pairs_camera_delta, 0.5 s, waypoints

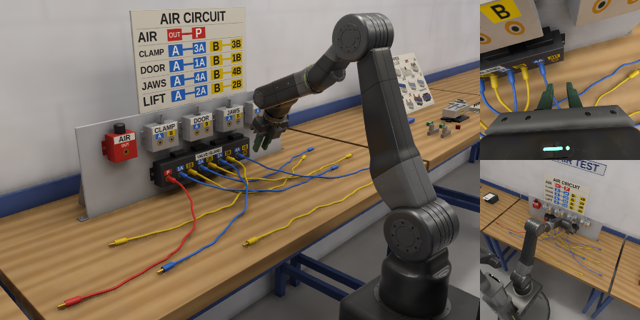R 67 -43 1467, -27 68 68, 82 -20 53, 26. Base. Camera 555, -1 -94 -34

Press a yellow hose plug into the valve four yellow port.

position x=+166 y=+12 z=-17 rotation rx=+0.7 ry=+33.4 rz=+12.0 | base forward=+0 left=+0 turn_left=+0.0
